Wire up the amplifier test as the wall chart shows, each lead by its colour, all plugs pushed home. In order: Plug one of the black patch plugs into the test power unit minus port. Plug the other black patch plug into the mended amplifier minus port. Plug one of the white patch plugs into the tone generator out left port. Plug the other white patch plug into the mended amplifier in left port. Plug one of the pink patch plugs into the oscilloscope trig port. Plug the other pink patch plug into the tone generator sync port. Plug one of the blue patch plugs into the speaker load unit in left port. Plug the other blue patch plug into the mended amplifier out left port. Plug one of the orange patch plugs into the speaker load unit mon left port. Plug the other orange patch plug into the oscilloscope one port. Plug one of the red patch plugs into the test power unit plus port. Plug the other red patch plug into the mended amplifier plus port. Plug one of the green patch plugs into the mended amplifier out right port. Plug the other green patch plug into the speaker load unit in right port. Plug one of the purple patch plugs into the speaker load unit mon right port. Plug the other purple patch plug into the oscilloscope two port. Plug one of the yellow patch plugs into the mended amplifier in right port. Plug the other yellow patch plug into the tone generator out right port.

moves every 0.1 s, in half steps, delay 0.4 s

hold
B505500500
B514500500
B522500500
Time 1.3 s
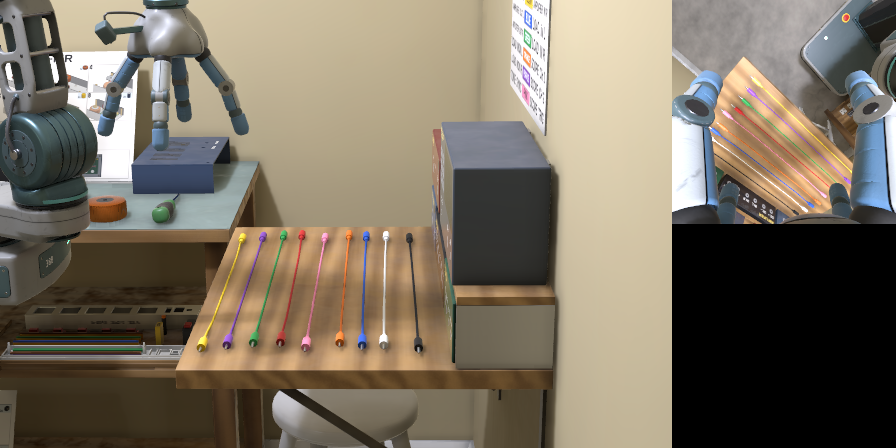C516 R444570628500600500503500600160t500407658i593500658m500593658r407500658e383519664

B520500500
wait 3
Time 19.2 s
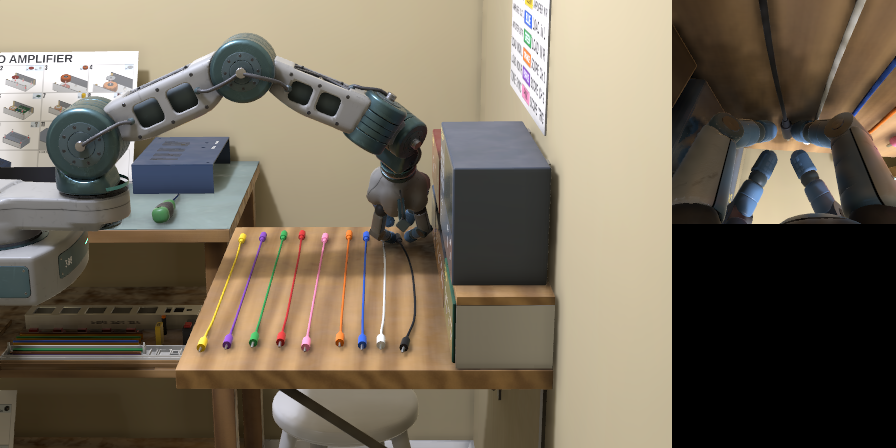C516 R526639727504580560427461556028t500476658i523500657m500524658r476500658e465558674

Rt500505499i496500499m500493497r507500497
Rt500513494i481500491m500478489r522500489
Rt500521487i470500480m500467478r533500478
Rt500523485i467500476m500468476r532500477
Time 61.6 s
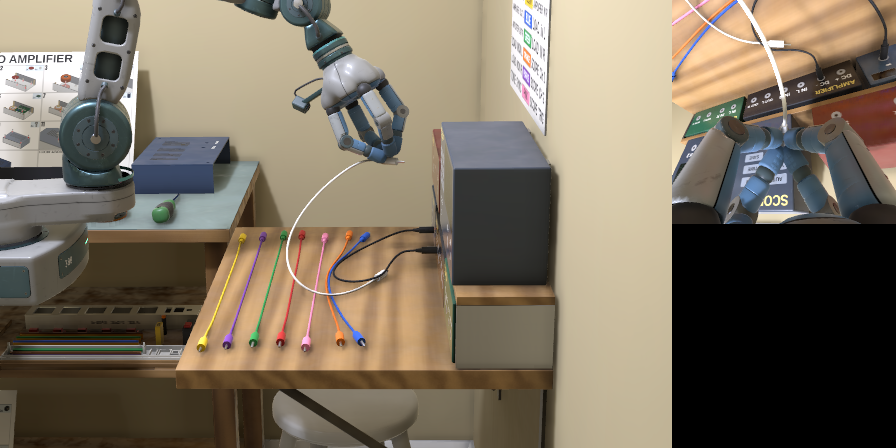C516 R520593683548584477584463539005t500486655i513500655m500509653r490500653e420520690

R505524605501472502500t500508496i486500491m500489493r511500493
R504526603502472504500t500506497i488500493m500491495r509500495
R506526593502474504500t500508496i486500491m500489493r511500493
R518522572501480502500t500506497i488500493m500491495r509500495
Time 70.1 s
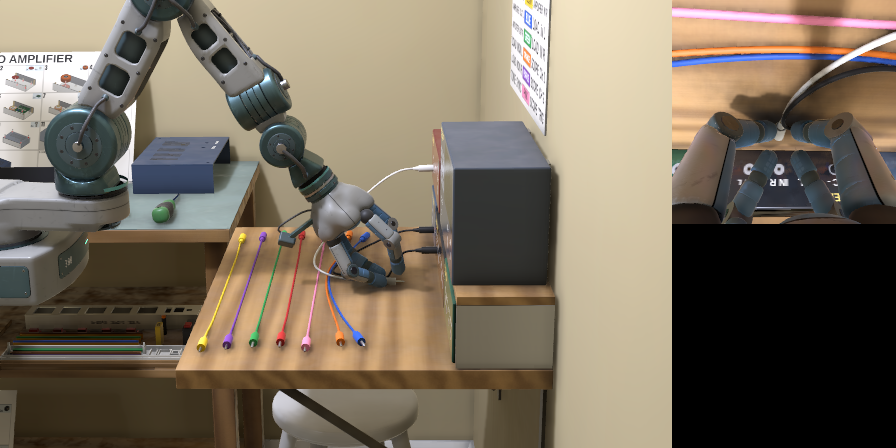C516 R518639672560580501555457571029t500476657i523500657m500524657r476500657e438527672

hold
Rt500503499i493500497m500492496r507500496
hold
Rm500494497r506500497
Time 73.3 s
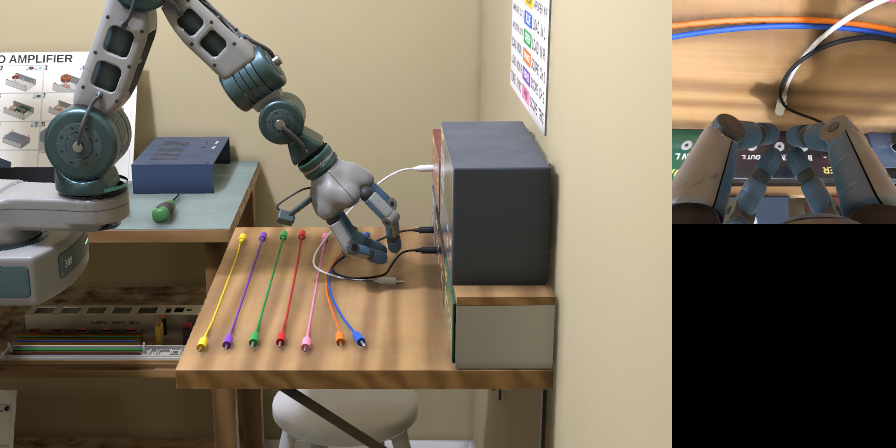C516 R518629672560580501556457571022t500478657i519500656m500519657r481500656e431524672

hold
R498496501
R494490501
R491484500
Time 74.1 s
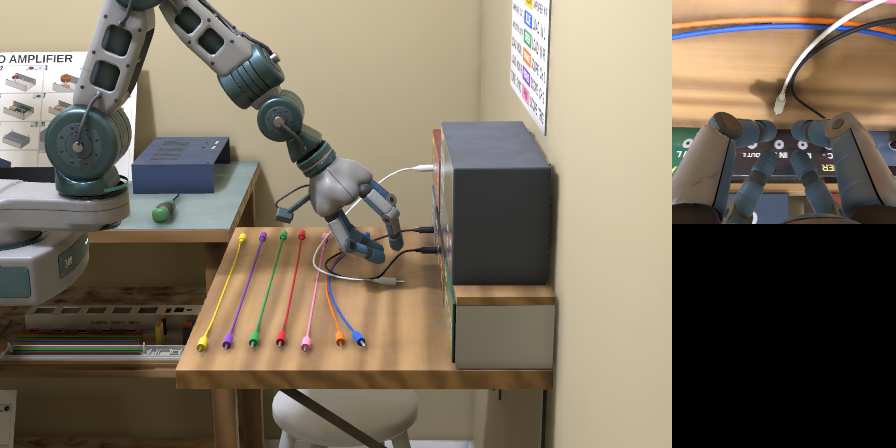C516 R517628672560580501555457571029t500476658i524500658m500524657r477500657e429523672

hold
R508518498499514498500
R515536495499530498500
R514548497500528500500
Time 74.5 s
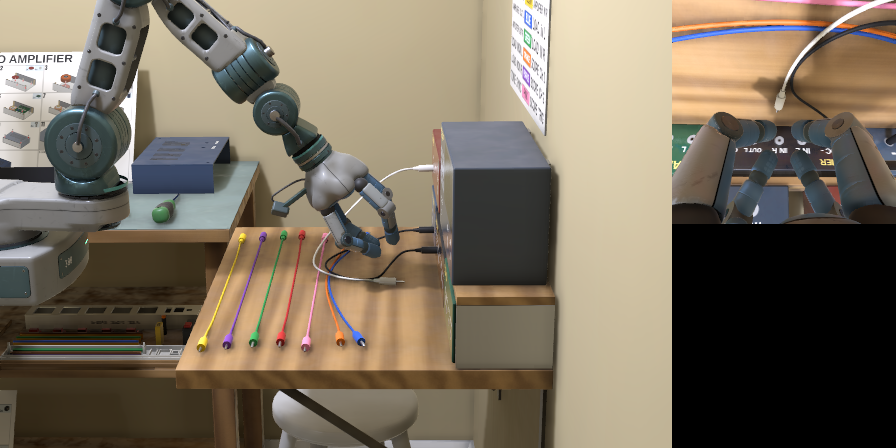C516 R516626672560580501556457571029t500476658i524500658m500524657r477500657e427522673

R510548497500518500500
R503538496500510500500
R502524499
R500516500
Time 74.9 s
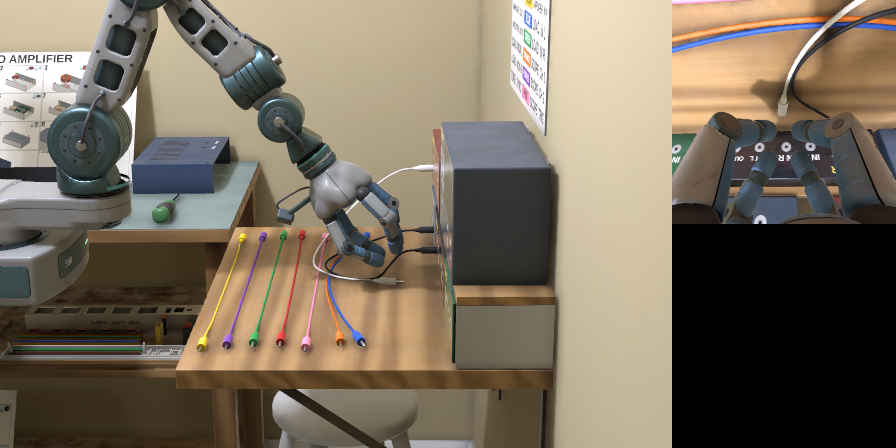C516 R518631671560580493564457564029t500476658i524500658m500524657r476500657e431524676

R499512498
R500510500
R498512501
hold
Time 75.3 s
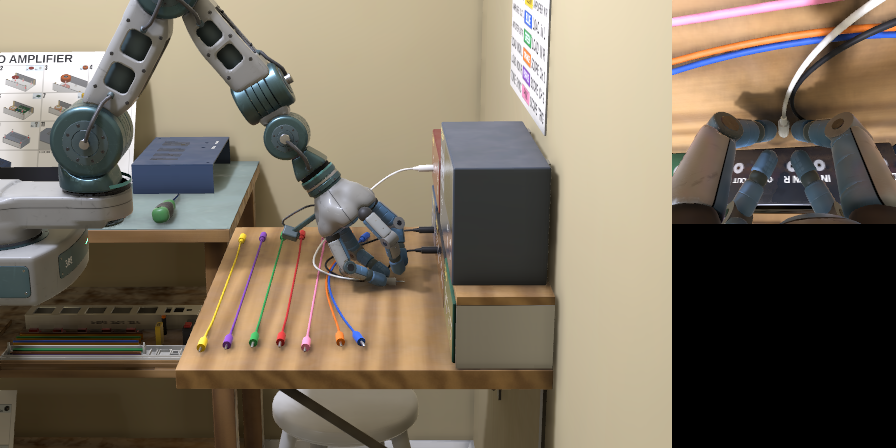C516 R519638670559580490568457560029t500476658i524500658m500524657r476500657e438527678

Rt500503501i497500501m500495500r505500500
R501510502i497500501
R501510502t500503501i497500501r505500500
Rt500498501i502500501m500495500r505500500
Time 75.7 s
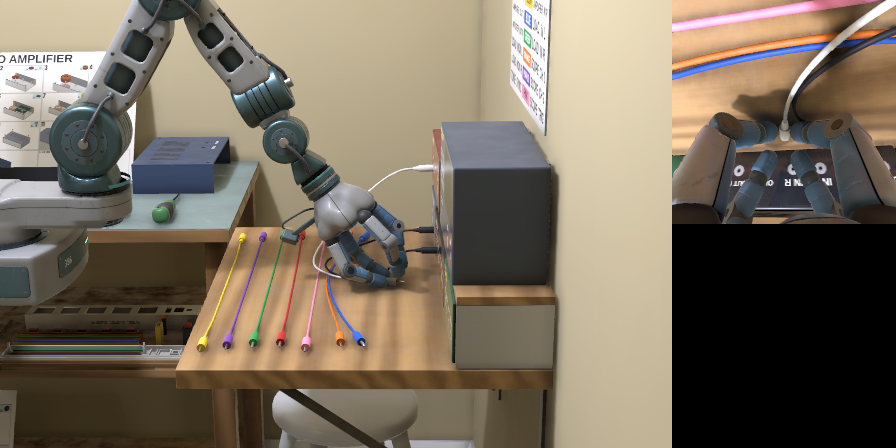C516 R519639670560579490568457560027t500478657i522500657m500524657r476500657e439528678

Rt500508496i487500494m500486493r514500493
Rt500518490i473500484m500473483r527500483
Rt500522487i467500478m500469478r531500478
Rt500519489i470500480m500477484r523500484
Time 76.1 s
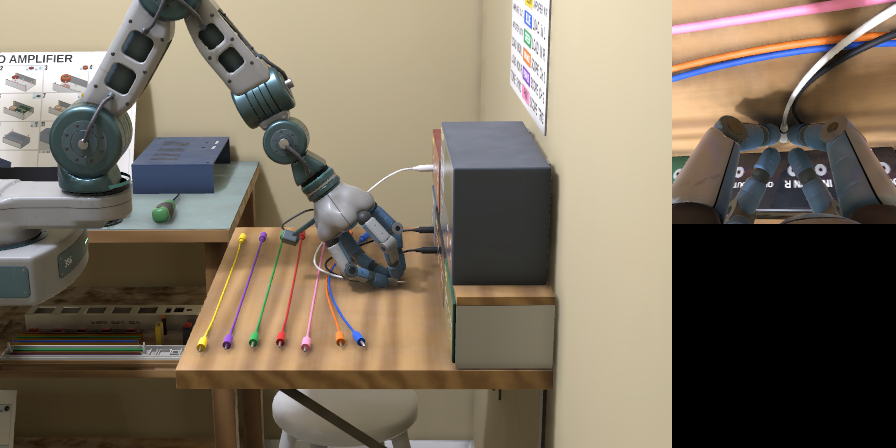C516 R519639670560580490568457560018t500482657i518500657m500519657r481500657e439528678

Ri473500482m500479486r521500486
Rt500516491i475500483m500480486r520500486
Rt500520488i470500478m500475481r525500481
Rt500521487i468500476m500473480r527500479
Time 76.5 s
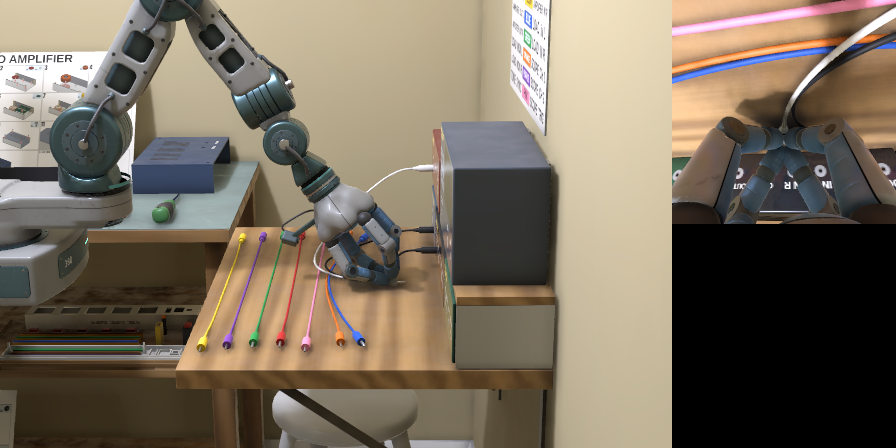C516 R519640670560580490568457560004t500486655i513500655m500509652r491500653e439528678

hold
Rm500473479
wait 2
R500500500
R500490500
R500480500t500519488i470500478m500476482r524500482
R500472500t500514493i478500486m500483489r517500489
R500468500t500508496i485500492m500491495r509500495
R501464502t500507497i487500493m500492496
R500468500m500491495r509500495
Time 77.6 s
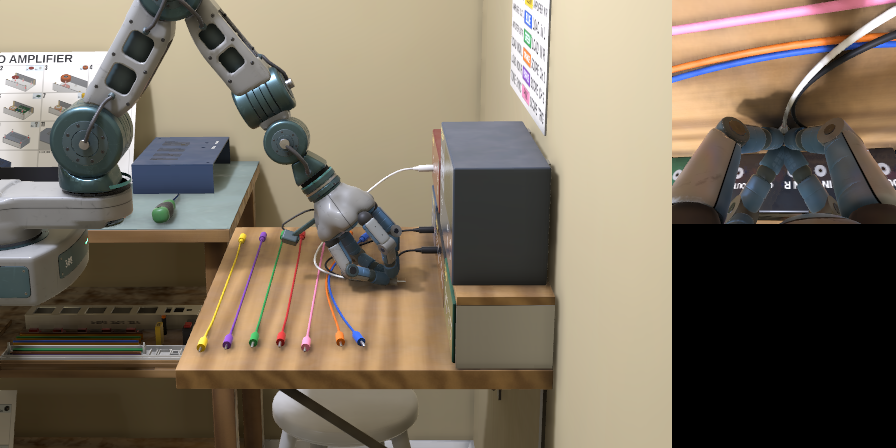C516 R519639670559580490568457560003t500486655i513500655m500509652r492500653e439528678

R500478500t500508496
R502490499
hold
hold
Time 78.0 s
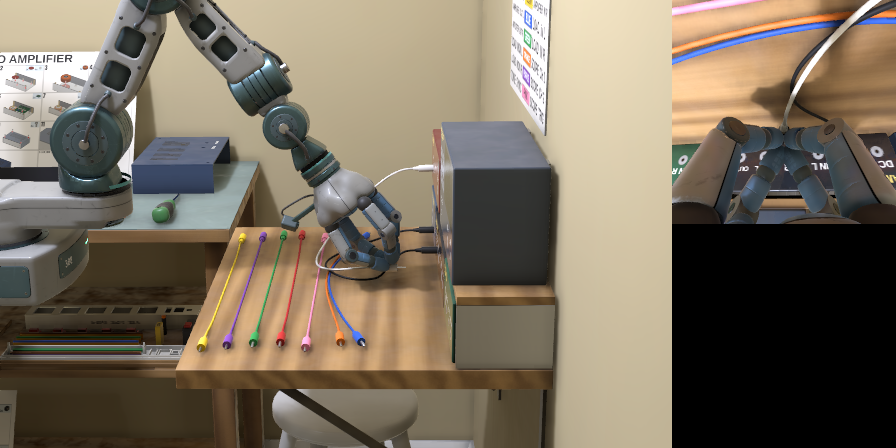C516 R519632670559580490568457560005t500486655i513500655m500510653r491500653e434525678

hold
hold
hold
R500474500
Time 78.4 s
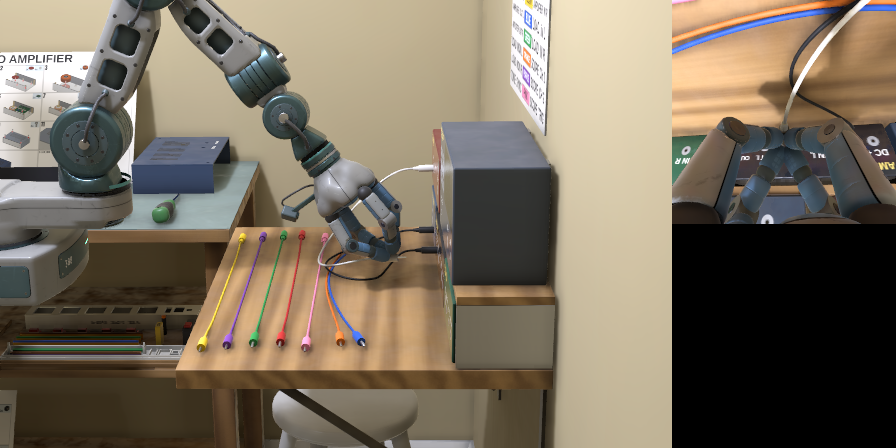C516 R519629670559580490568457560005t500486655i513500655m500510653r491500653e432524678

R500454504499498503500
R501472520501488506500t500509495i485500491m500489493r511500493
R505508538502478513500t500508496i487500492m500491494r509500494
R510530542501474515500
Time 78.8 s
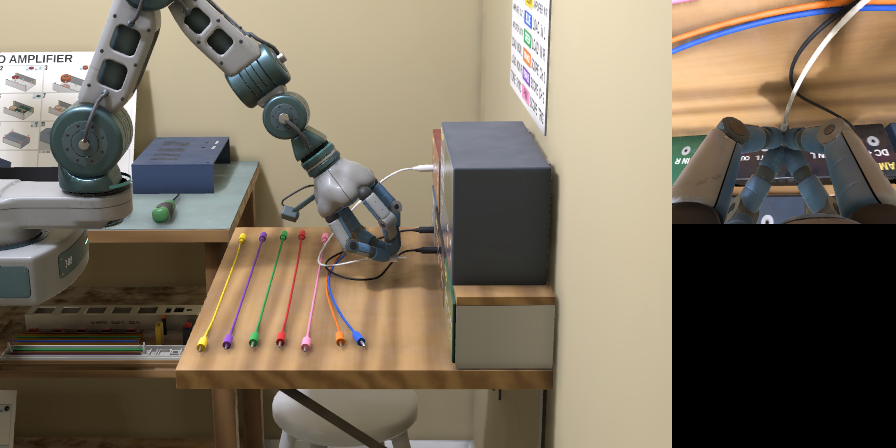C516 R519629670559580490568457560005t500486655i513500655m500510653r491500653e432524678

R512534541500474513500
R521530528500484509500
R531522513500494504500
R536516505501498502500
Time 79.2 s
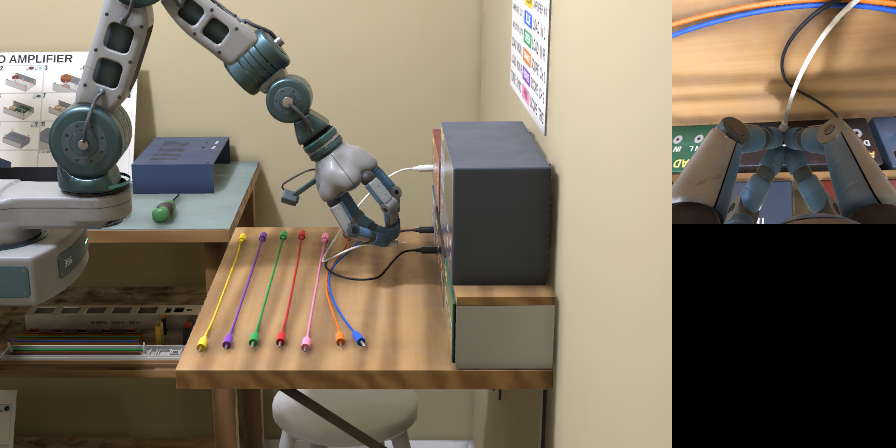C516 R519625674556583495565460565005t500486655i513500655m500510653r491500653e429523678

R533512499
R521508498
R509504500
hold
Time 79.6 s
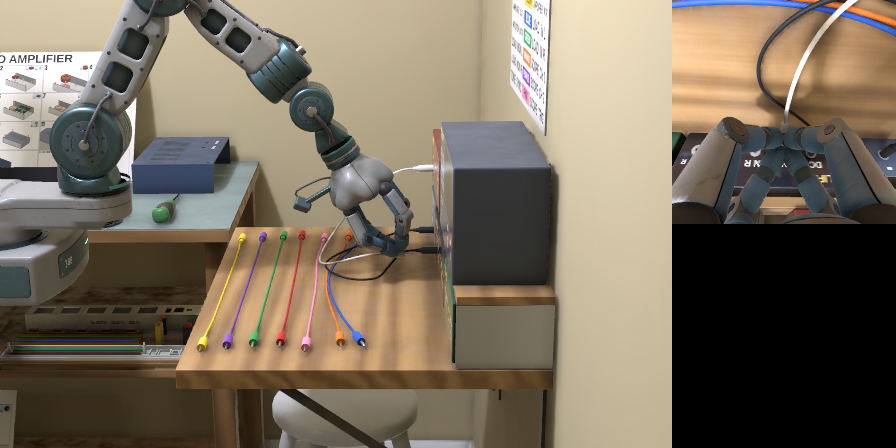C516 R524632681550587501559465573005t500486655i513500655m500510653r491500653e437527678

hold
hold
hold
R508500498500496500500
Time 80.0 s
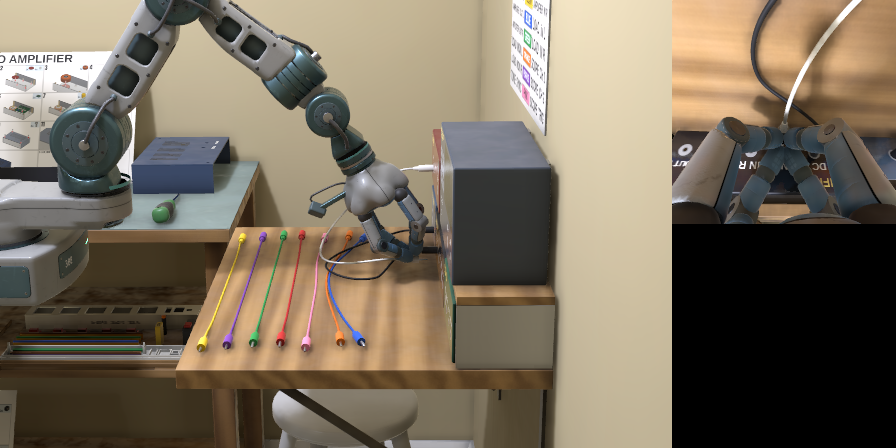C516 R529633681550587502559465573005t500486655i513500655m500510653r491500653e442530678

R515500499500494500500
R515500499
R512498501
R511498499
R510500497
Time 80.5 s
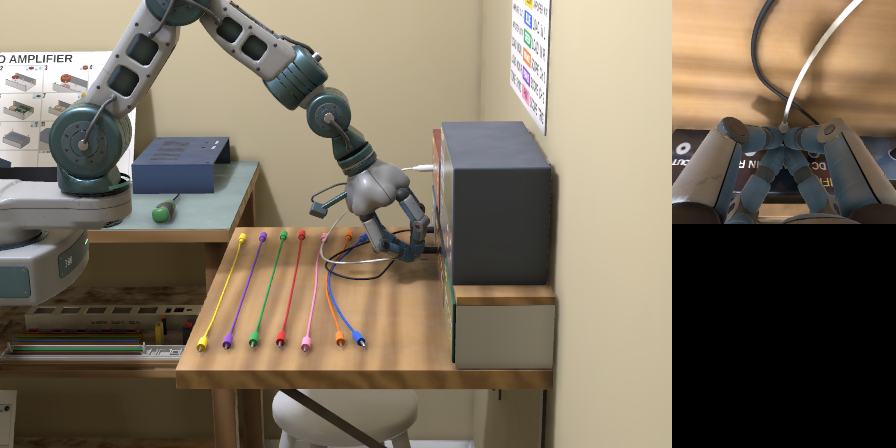C516 R530634681550587503558465574005t500486655i513500655m500510653r491500653e442530678

R508500498
R509498500
R507500501
R507500501
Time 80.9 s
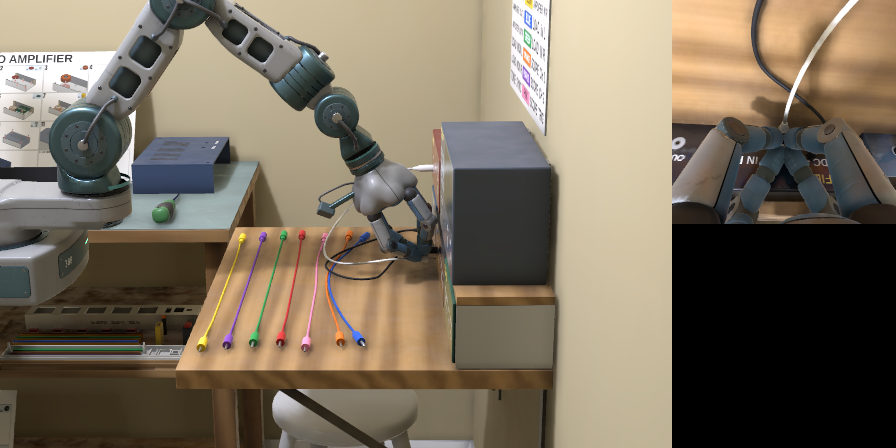C516 R532633681550587503557465574005t500486655i513500655m500510653r491500653e444531677

Rt500511494i483500489m500487492r513500492
Rt500513492i479500486m500483489r517500489
Rt500516491i475500484m500480487r520500487
Rt500518489i472500481m500477484r523500484
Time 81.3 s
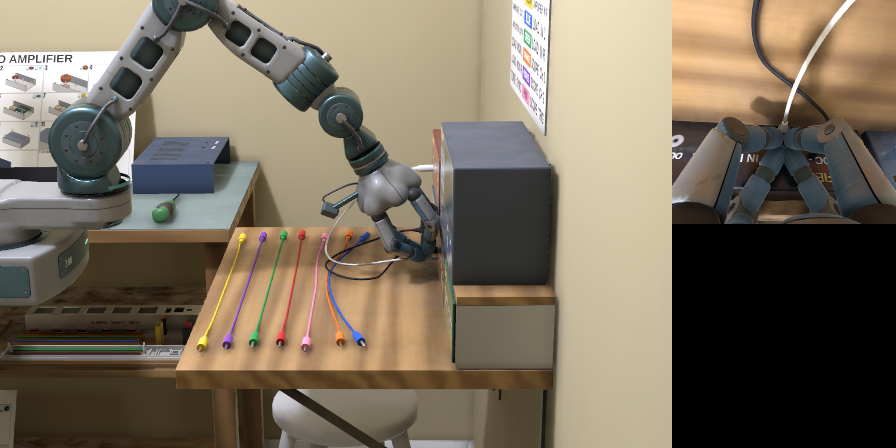C516 R534633680550587503557465574005t500486655i513500655m500510653r491500653e445532677

Rt500520487i469500477m500474481r526500481
R507498501499498498500t500522486i468500475m500473479r527500479
R511498499500498496500
R513496500501500488500m500473479
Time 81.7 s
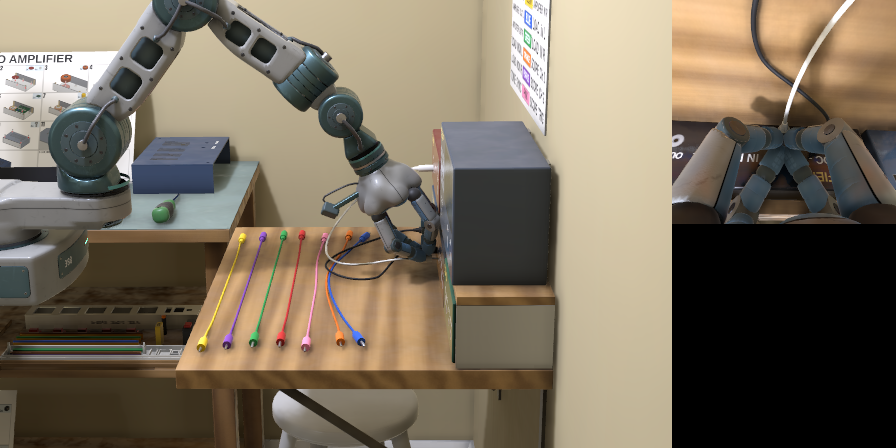C516 R534633680550587503557464574004t500486655i513500655m500509653r492500653e445532677

R516496501499500476500
R516496501498500465500
R515494499498498461500
R520494499499498458500
R524496499500500460500
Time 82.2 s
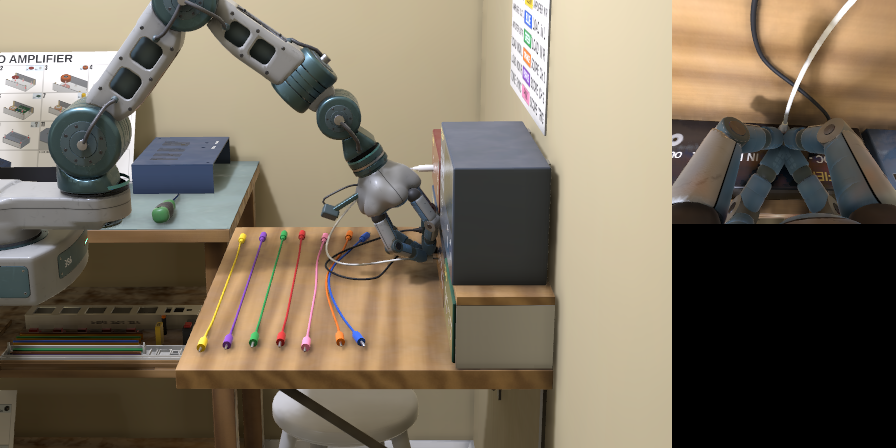C516 R534633680552586503556463574004t500486655i513500655m500509653r492500653e445532677

R521494498499500467500
R524494499
hold
hold
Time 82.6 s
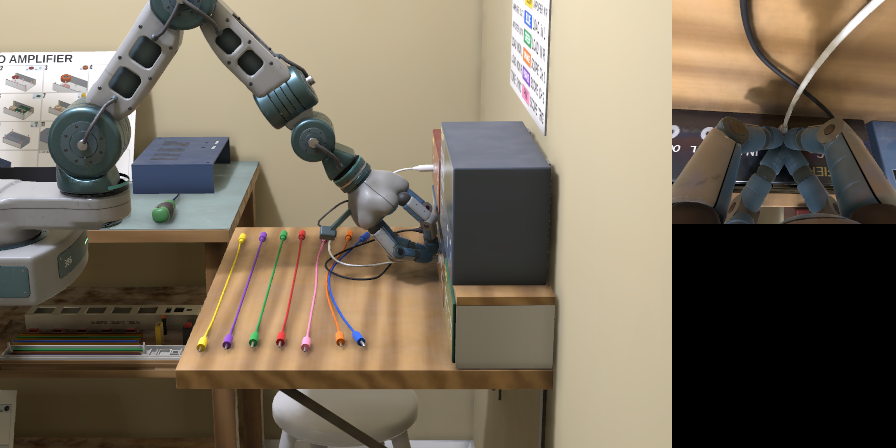C516 R536633680572570503545451575005t500486655i513500655m500509653r492500653e444532677

R515496499t500520488i471500479m500476482r523500482
R506500499t500509494i485500490m500490493r509500493
R503500501t500496500i504500500m500508502r491500502
R500500500t500491502i511500503m500514505r485500505
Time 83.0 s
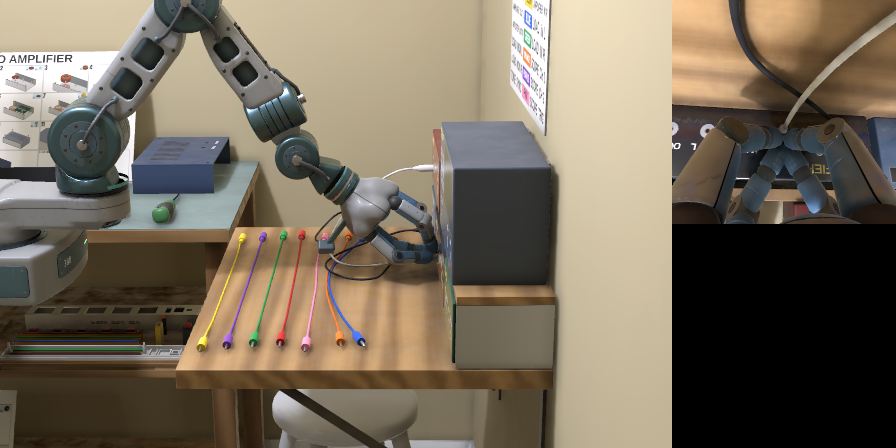C516 R536633681579561502539447575005t500485655i513500655m500509653r492500653e446533678

Rt500490503i513500503
R496500500t500490504i513500504m500512505r487500505
R491488500t500496502i509500502m500511504r487500505
R482472500t500501500i501500500m500510503r487500504
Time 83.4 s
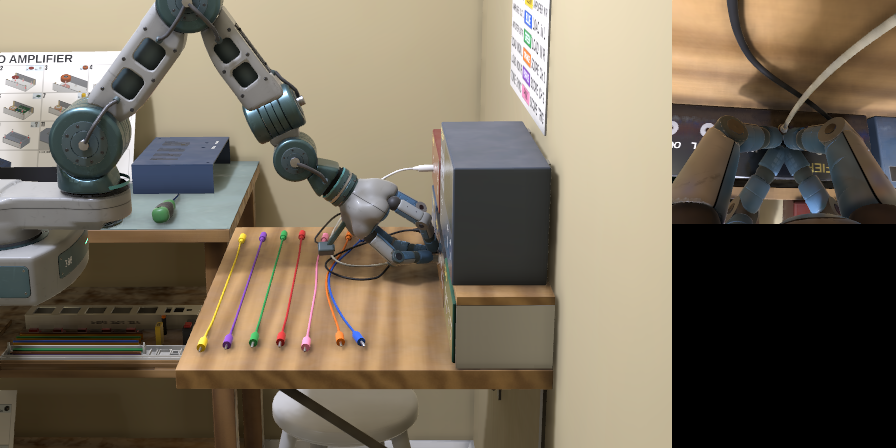C516 R536633681580559502538446575009t500484655i513500654m500512653r489500653e446533678

R468454498500502500500i498500500m500508502r489500504
R458442492501504502500m500501500r495500501
R461434479503514510500m500498499r502500499
R470430466504526518500m500496499r504500499
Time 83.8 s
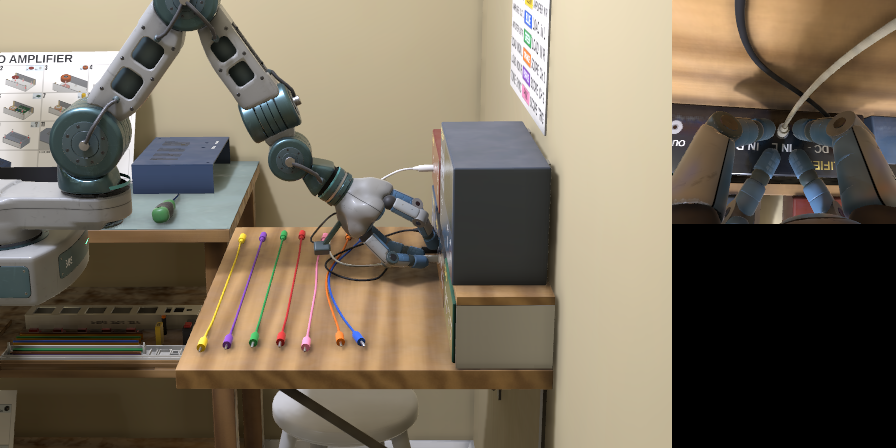C516 R533632681581559502538446575030t500474659i527500658m500523657r479500657e444532678

R473430460506532521500r504500499
R476430456507532523500
R476434452505532524500
R474442448504534522500
